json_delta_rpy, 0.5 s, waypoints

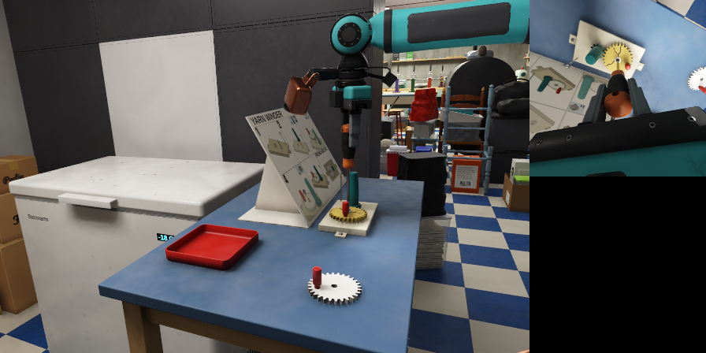R 567 270 204, 0 1 -100, -86 51 0, 31. Camera 65 974 347, 73 -64 -25, -67 -74 -5

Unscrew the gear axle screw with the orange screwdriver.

{"arm": {"position": {"x": 2.8, "y": 0.2, "z": -2.0}, "rotation": {"roll": -0.2, "pitch": -0.4, "yaw": 64.3}, "grip": 0.20}}
